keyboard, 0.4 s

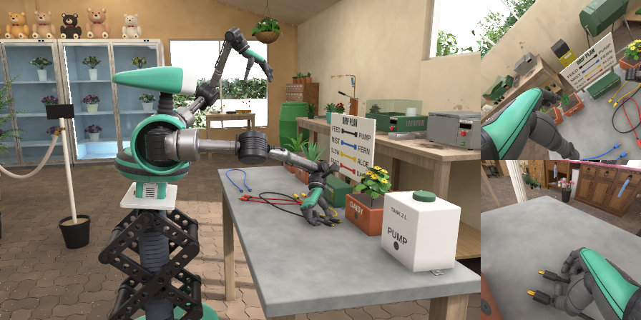R 282 478 1106, 36 86 -36, -82 11 -56, 12, tips 17 27 107, 18 65 106, 6 43 75, -10 39 65, -22 39 60. L 79 -38 1543, 0 100 0, -99 0 -14, 96, tips 15 12 123, 21 -106 124, 4 -106 125, -13 -107 122, -28 -104 102. Base. Camera 1324, 0 21 98, 100 2 0

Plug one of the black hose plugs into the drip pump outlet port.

R> r8 x7 thumb 0 6 0 index 0 -6 -1 ring 0 0 -1
